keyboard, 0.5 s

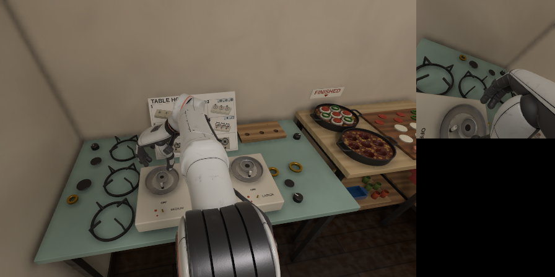R -189 584 508, -1 100 1, -94 -1 33, 70, tips 21 21 177, 34 112 178, 9 112 178, -14 57 94, -30 56 85. Base. Camera 762, 0 67 74, 100 0 0

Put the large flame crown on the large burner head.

> d120 f4 w25 e13
